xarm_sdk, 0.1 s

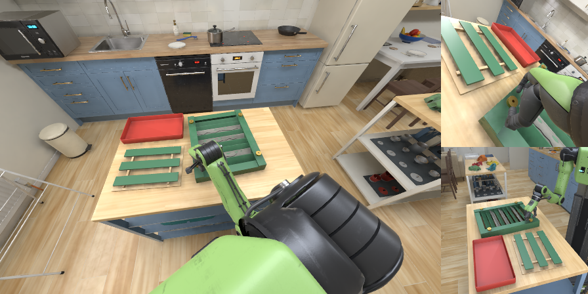R 466 -162 66, 0 0 -100, 100 -2 0, 23, tips 17 20 107, 17 73 107, 6 44 74, -10 40 66. Base. Head -35 52. Camera 112 -43 650, 51 -35 -79, -57 -82 0
arm.set_servo_cartesian([465.5, -161.6, 65.7, -179.9, 0.1, 88.6])
arm.set_gripper_position(205)
arm.move_thumb(16.6, 20.4, 106.7)
arm.move_index(16.6, 73.4, 107.3)
arm.move_middle(5.9, 43.8, 74.4)
arm.move_ring(-10.0, 40.2, 66.5)
base.move(0.0, 0.0, 0.0)
head.move(-34.9, 51.9)

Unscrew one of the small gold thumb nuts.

arm.set_servo_cartesian([465.4, -161.7, 53.7, -180.0, 0.1, 88.6])
arm.set_gripper_position(209)
arm.move_thumb(17.1, 19.8, 106.4)
arm.move_index(16.6, 73.5, 107.4)
arm.move_middle(6.0, 43.8, 74.9)
arm.move_ring(-10.0, 40.2, 67.0)
head.move(-34.8, 51.9)
